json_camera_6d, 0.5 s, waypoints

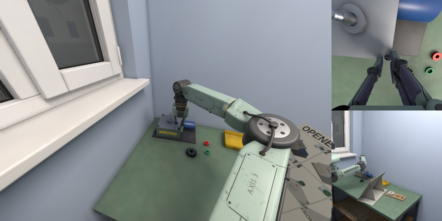R 79 99 677, 0 86 51, 99 6 -9, 16. Base. Camera 535, 0 -86 -51
{"arm": {"position": [0.079, 0.099, 0.677], "rotation": [0.109, -0.507, 0.855, 0.994, 0.057, -0.093], "gripper": 0.016}, "base": [0.000, 0.000, 0.000]}

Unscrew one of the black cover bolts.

{"arm": {"position": [0.074, 0.096, 0.681], "rotation": [0.965, -0.130, 0.227, 0.261, 0.499, -0.826], "gripper": 0.016}, "base": [0.000, 0.000, 0.000]}
